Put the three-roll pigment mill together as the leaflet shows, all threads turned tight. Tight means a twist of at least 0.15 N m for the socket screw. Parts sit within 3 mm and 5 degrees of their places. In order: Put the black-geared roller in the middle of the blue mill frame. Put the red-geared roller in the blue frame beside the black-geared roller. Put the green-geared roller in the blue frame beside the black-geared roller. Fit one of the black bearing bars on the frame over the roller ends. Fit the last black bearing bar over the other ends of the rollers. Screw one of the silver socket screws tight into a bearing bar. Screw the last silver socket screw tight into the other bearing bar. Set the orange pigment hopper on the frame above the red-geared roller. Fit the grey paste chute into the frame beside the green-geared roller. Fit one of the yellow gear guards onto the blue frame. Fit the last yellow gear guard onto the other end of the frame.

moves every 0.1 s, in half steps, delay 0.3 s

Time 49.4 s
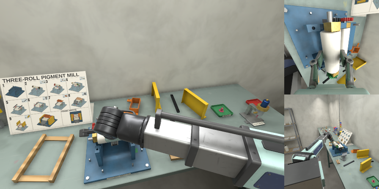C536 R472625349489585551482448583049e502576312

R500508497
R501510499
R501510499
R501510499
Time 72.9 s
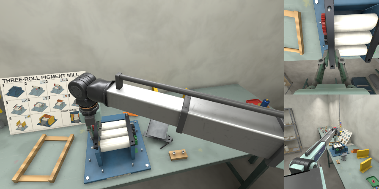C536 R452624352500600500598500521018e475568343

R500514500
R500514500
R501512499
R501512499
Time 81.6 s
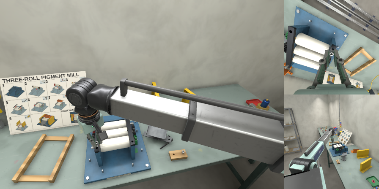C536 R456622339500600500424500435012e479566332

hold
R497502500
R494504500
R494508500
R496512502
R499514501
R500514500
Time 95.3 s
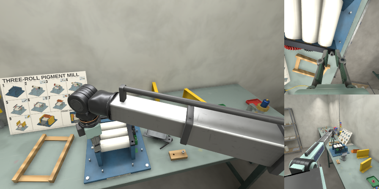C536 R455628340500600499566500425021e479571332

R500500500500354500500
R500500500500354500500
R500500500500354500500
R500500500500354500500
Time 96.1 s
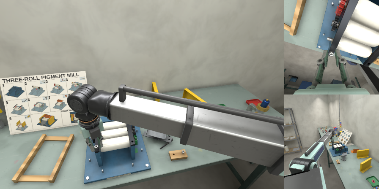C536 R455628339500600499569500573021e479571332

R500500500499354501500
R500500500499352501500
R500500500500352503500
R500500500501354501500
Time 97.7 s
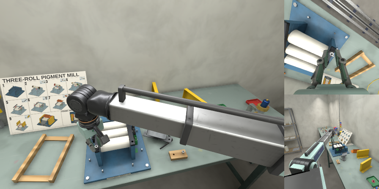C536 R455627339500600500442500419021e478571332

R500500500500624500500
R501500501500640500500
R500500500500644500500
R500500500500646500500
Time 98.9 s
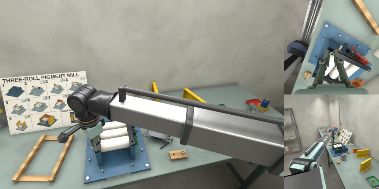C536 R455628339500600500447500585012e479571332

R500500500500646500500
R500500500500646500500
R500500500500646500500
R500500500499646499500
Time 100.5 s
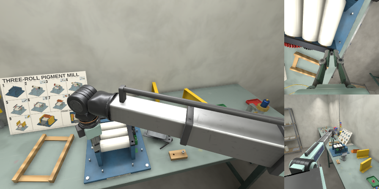C536 R455628339500600500535500406012e479571332

hold
hold
hold
hold
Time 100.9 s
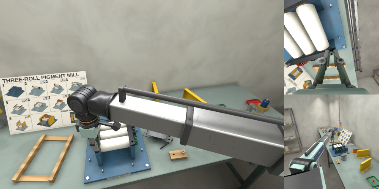C536 R455628339500600500492500400012e479571332

R501500501500454500510
R501500501500406500509
R501500501500370500500
R499500499500356500500
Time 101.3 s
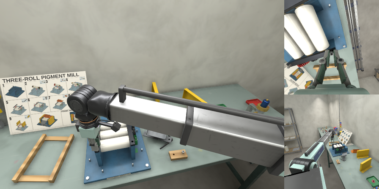C536 R455628339500600500495500400012e479571332

R499500499500354500500
R500500500500354500500
R500500500500354500500
R500500500500354500500
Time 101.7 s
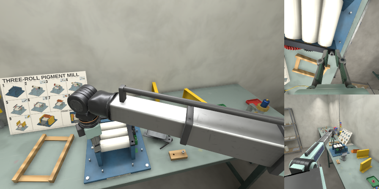C536 R455628339500600500566500425021e479571332

R500500500499354501500
R500500500499354501500
R500500500499354501500
R500500500501354501500
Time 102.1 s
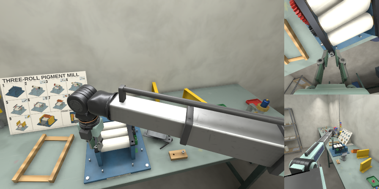C536 R455628339500600500600500498021e479571332

R500500500501354501500
R500500500501354501500
R500500500500354500500
R500500500500352500500
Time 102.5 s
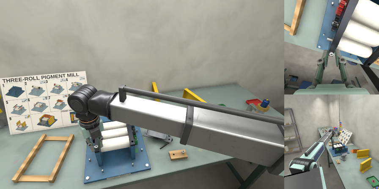C536 R455628339500600499569501573021e479571332

R500500500500352500500
R500500500500354500500
R500500500500354500500
R500500500501354501500
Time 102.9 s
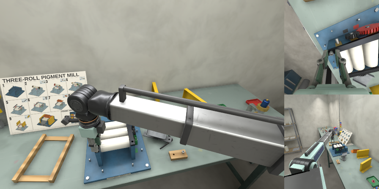C536 R455628339500600499492501600021e479571332

R500500500501354501500
R500498500500354500500
R500498500500354500500
R500500500500354500500
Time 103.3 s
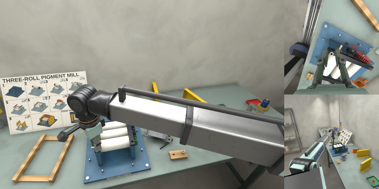C536 R455628339500600500421500561021e479571332

R500500500500354500500
R500500500500354500500
R500500500500354500500
R500500500499360501500
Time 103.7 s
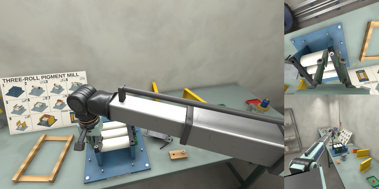C536 R455628339500600500401500483021e478571332

R500500500499400501500
R500500500500452500479
R500500500500526500500
R500500500500584500500
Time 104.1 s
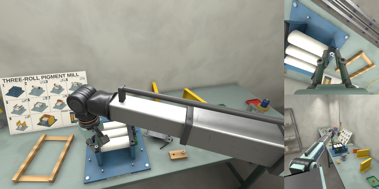C536 R455628339500600500441500419021e479571332

R500500500500624500500
R500500500500640500500
R500500500500644500500
R500500500500646500500
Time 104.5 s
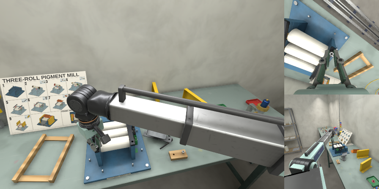C536 R455628339500600500420500440012e479571332

R500500500499646499500
R500500500499646499500
R500500500499646499500
R500500500501646499500
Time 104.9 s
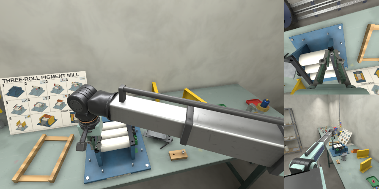C536 R455628339500600500402500518012e479571332

R500500500501648499500
R500500500499648499500
R500500500499646499500
R500500500500646500500
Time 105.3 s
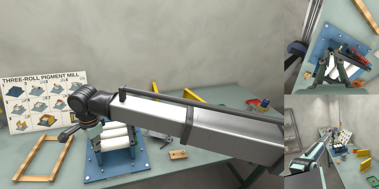C536 R455628339500600500448500585012e479571332

R500500500500646500500
R500500500500646500500
R500500500500646500500
R500500500499646499500
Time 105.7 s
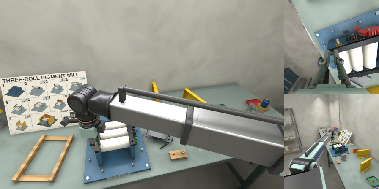C536 R455628339500600500528500596011e479571332

R500502500499646499500
R500502500500646500500
R500502500500648500500
R500502500500648500500
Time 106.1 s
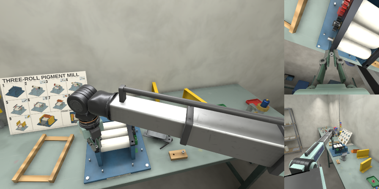C536 R455628339500600499590500544011e479571332

R500502500500646500500
R501502501500646500500
R501502501500646500500
R501502501500646500500
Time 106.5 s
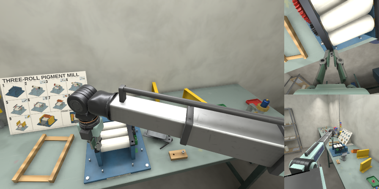C536 R455628339500600500593500463011e479571332

R500502500500646500500
R500502500499640499500
R500502500499600499500
R501502501500556500500
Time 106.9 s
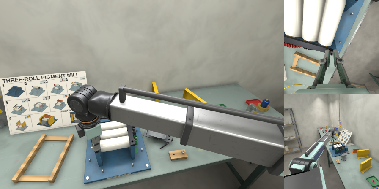C536 R455628339499600500535500406011e479571332

hold
hold
hold
hold
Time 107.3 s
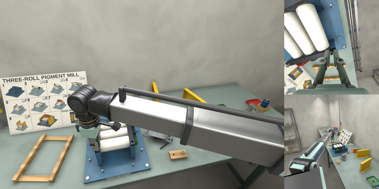C536 R455628339499600500492500400011e479571332

R500500500500500500500
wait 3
R500500500500452500510
R501502501500406500500
R501502501500370500500
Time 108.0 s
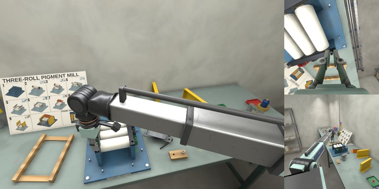C536 R455628339499600500491500400011e479571332

R500502500500358500500
R500500500500354500500
R500500500500354500500
R500500500500354500500
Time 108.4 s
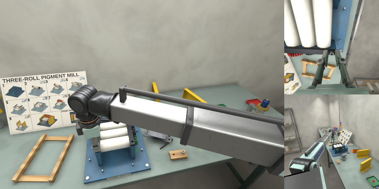C536 R455628339500600500549500413021e479572332

R500500500500354500500
R500500500501354501500
R500500500501354501500
R500500500500354500500
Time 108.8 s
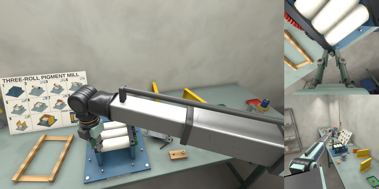C536 R455628339500600499597500478021e479572332

R500500500500354500500
R500500500500354500500
R500500500500354500500
R500500500500354500500
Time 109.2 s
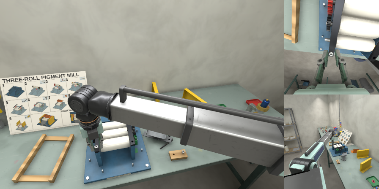C536 R455628339500600500582500557021e479572332

R500500500500354500500
R500500500500352500500
R500500500500352500500
R500500500500354500500
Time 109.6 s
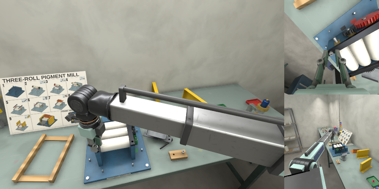C536 R455628339500600499513501599021e479572332

R500500500500354500500
R500500500499354501500
R500500500499354501500
R500500500499354501500
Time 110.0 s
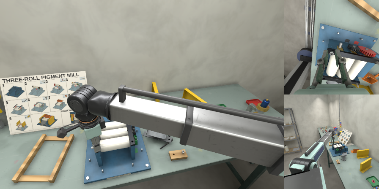C536 R455628339500600499435501576021e479572332

R500500500501354501500
R500500500501354501500
R500500500501354501500
R500500500500354500500
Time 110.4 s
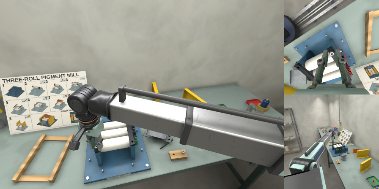C536 R455628339500600499400500503021e479572332

R500500500500360500500
R500500500500400500500
R500500500500444500500
hold
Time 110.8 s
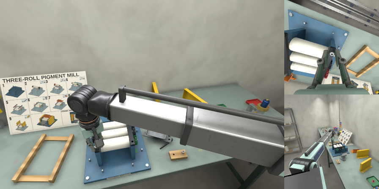C536 R455628339500600500430500429021e479572332

hold
hold
hold
R500500500500546500479
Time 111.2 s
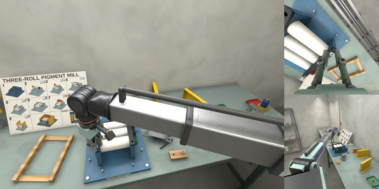C536 R455628339500600500449500414021e479572332

R500500500500592500500
R500500500500630500500
R500500500500642500500
R500500500500646500500
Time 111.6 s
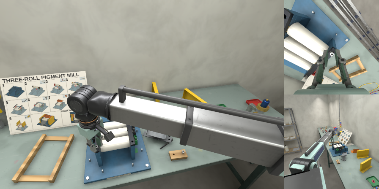C536 R455628339500600500433500426016e479572332

R500500500500646500500
R501500501500646500500
R501500501500646500500
R501500501499646499500
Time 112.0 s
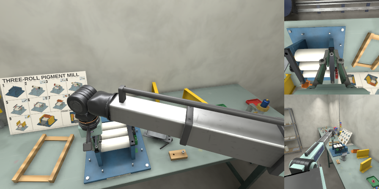C536 R455628339500600500400500498012e479572332

R501500501499646499500
R501500501499646499500
R501500501499646499500
R501500501499646499500
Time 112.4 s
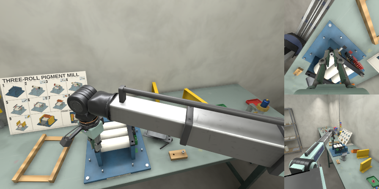C536 R455628339500600499431500572012e479572332

R501500501500648497500
R501500501500648497500
R501500501500646497500
R501500501500646500500
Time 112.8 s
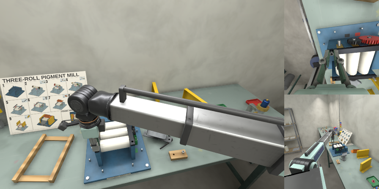C536 R455628339499600499507501600012e479572332

R501500501500646500500
R500500500500646500500
R500500500500646500500
R500500500499646499500
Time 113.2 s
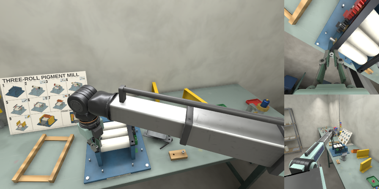C536 R455628339499600499579501562012e479572332

R500500500499648499500
R500500500499648499500
R500500500501458501500
hold
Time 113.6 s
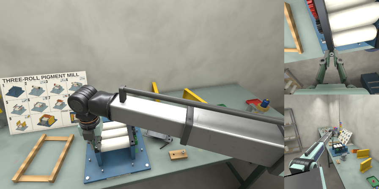C536 R455628339500600499599500484012e479572332

hold
hold
R500502500
R500502500499514499500
